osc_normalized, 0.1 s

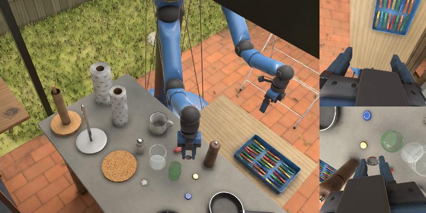R 594 -542 127, 21 -8 -97, -69 -71 -9, 31. L 643 -5 101, 0 0 -100, 0 -100 0, 94. Base. Camera 946 -1069 1182, -46 45 -77, 66 75 4

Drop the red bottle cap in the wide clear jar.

[-0.105, -0.069, 0.051, -0.088, -0.065, 0.038, 1.00, 0.000, 0.000, 0.000, 0.000, 0.000, 0.000, -1.00, 0.000, 0.000, 0.000]
